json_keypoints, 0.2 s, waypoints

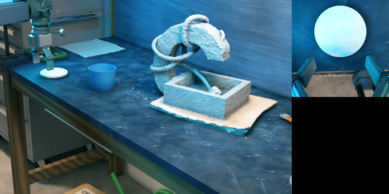R 784 363 41, 0 0 -100, 0 -100 0, 96. Camera -21 -1201 613, 60 71 -37, 77 -64 2
{"arm": {"points": [784.3, 362.7, 160.6, 784.3, 420.6, 40.6, 784.3, 304.6, 40.7]}}

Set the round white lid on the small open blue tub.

{"arm": {"points": [784.3, 361.5, 143.6, 784.3, 419.5, 23.6, 784.3, 303.5, 23.6]}}
